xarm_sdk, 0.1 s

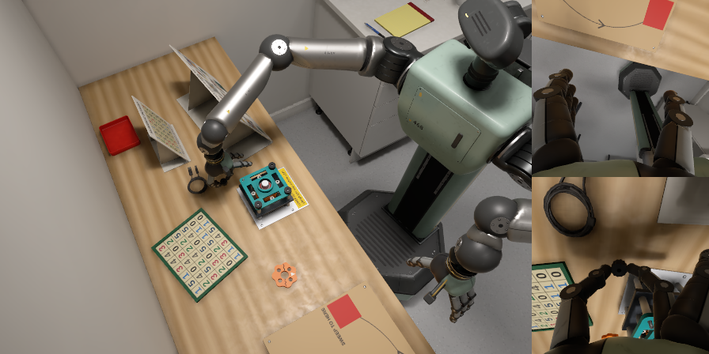R 622 -397 64, -5 0 -100, -99 -9 5, 21, tips 0 -22 146, 23 103 128, 0 17 147, -23 103 129. L 440 282 276, 0 0 -100, 0 -100 0, 126, tips 0 76 145, 23 -74 147, 0 -74 147, -23 -74 147. Base. Camera 887 263 1222, -29 -43 -86, -80 60 -4
right.set_servo_cartesian([621.7, -397.3, 63.8, 177.0, 0.1, -84.7])
right.set_gripper_position(142)
right.move_thumb(0.0, -22.2, 145.9)
right.move_index(23.0, 103.4, 128.3)
right.move_middle(0.0, 16.7, 147.5)
right.move_ring(-23.0, 103.0, 128.6)
left.set_servo_cartesian([439.7, 281.7, 276.5, 179.8, 0.0, 0.0])
left.set_gripper_position(850)
left.move_thumb(0.0, 75.7, 144.9)
left.move_index(23.0, -74.1, 146.5)
left.move_middle(0.0, -74.1, 146.5)
left.move_ring(-23.0, -74.1, 146.5)
base.move(0.0, 0.0, 0.0)

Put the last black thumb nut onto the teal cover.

right.set_servo_cartesian([616.2, -389.2, 115.1, 176.9, 0.2, -84.7])
right.set_gripper_position(42)
right.move_thumb(0.0, -17.1, 144.3)
right.move_index(23.0, 103.5, 128.2)
right.move_middle(0.0, 13.5, 146.5)
right.move_ring(-23.0, 103.6, 128.0)
left.set_servo_cartesian([439.7, 281.8, 276.4, 179.8, 0.0, 0.0])
base.move(0.1, -0.1, 0.0)
